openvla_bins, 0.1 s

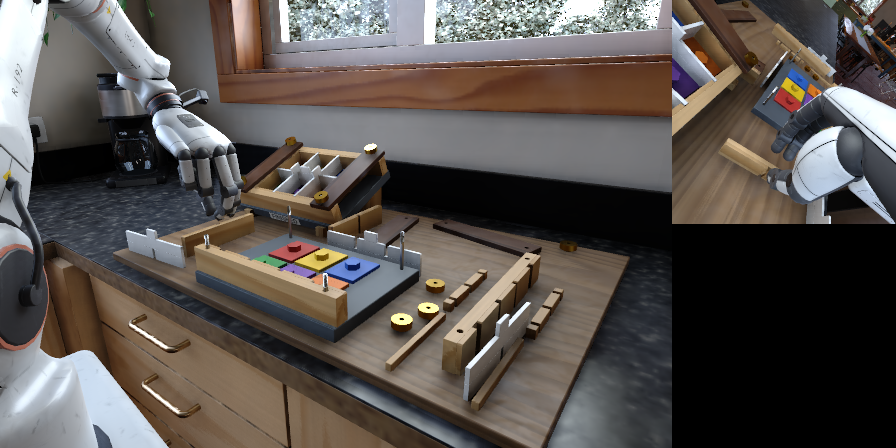R -228 -32 860, 7 95 30, 78 14 -60, 22, tips 21 45 177, 34 88 178, 9 88 178, -14 57 94, -30 56 85. Base. Camera 334, -3 -94 -33

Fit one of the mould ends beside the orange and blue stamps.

128 132 129 128 128 128 41 128 128 128 128 128 128 128 128 128 128 128 128 128 128 128 128 128 128
